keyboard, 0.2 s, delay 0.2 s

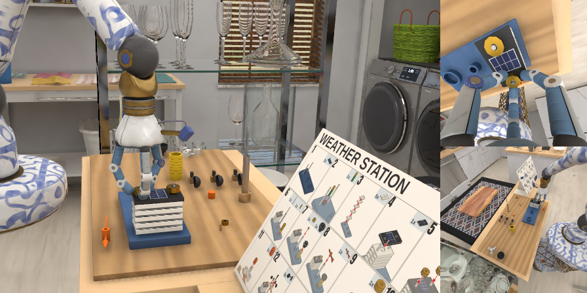R -145 336 895, 0 100 0, -61 0 -79, 26, tips 0 -20 147, 19 11 147, -18 10 147. Base. Camera 1336, 1 27 96, 100 -3 0

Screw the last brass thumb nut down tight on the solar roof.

> x20 index 0 0 1 middle 0 1 0
